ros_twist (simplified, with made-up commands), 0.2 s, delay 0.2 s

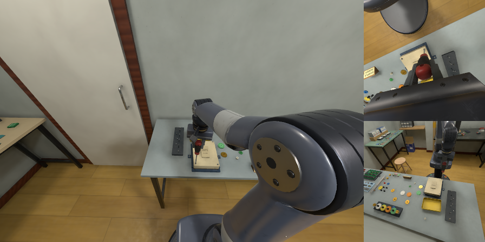R 411 81 1025, 1 0 -100, 13 99 0, 31. Base. Camera 25 155 1505, 77 1 -64, 2 -100 0

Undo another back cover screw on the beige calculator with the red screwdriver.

twist: {linear: {x: 0.000, y: 0.000, z: 0.000}, angular: {x: 0.00, y: 0.00, z: 0.00}}
gripper: {position: 0.022}
cmd_vel: {linear: {x: 0.000, y: 0.000}, angular: {z: 0.00}}
